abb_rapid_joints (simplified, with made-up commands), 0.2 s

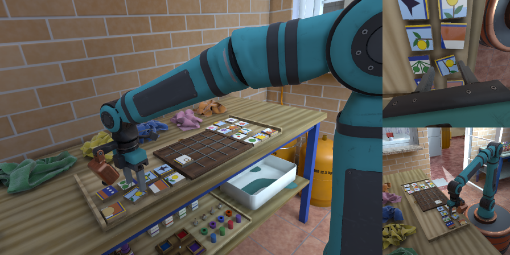R joints -24 -1 112 0 69 -80, 579 229 59, 0 -1 -100, -97 -25 0, 58. Camera -20 380 457, 79 -49 -37, -55 -83 -9
MoveAbsJ [-24.0,-1.0,111.6,-0.3,69.3,-80.5], v10, fine, tool0;
g_MoveTo 58.2;

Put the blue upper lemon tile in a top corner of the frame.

MoveAbsJ [-24.8,-0.7,112.1,0.1,68.4,-84.1], v80, fine, tool0;
